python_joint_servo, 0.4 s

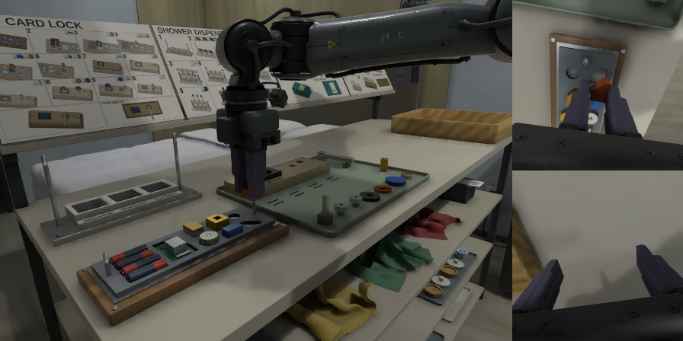R joints 76 60 -99 102 -71 -12 131, 428 -345 221, 0 0 -100, 0 100 0, 94. L joints -4 -1 25 96 40 -93 24, 334 445 92, 0 -1 -100, -100 3 0, 23. Torso joints 615. Base. Camera -42 778 271, 70 -65 -29, -69 -73 -3
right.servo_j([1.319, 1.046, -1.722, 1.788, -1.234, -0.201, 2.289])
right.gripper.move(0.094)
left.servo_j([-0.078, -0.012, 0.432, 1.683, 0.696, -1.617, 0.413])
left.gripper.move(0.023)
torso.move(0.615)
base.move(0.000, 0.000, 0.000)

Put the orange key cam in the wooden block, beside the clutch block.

left.servo_j([-0.022, -0.069, 0.525, 1.565, 0.665, -1.492, 0.378])
left.gripper.move(0.014)
